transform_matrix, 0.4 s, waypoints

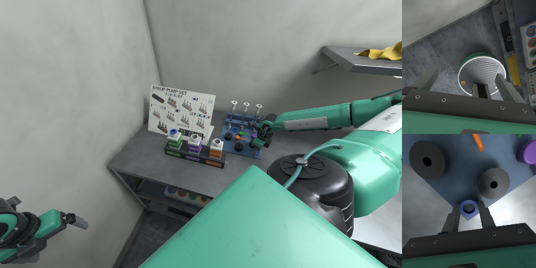R 283 -600 29, 1 0 -100, 8 -100 0, 36. L 437 231 119, 0 0 -100, 0 -100 0, 110. Base. Head -40 44. Camera 117 -54 632, 55 -46 -70, -64 -77 0
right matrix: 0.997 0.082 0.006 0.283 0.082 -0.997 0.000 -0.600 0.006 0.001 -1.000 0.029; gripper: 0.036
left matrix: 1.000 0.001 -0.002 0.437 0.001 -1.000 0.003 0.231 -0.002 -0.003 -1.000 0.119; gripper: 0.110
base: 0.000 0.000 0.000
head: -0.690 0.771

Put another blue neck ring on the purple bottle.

right matrix: 0.996 0.086 0.008 0.308 0.086 -0.996 -0.001 -0.571 0.008 0.002 -1.000 0.107; gripper: 0.030
left matrix: 1.000 0.001 0.000 0.436 0.001 -1.000 0.002 0.232 0.000 -0.002 -1.000 0.119
base: 0.001 0.000 0.001
